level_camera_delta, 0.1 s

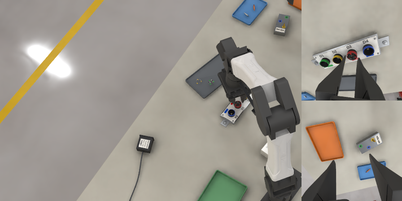R 331 1399 1147, -2 100 -5, -63 -5 -78, 75. L 101 1475 786, -3 99 15, -95 2 -31, 26. Camera 1516, -11 87 48, 99 13 0

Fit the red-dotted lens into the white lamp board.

L500500500500500500498
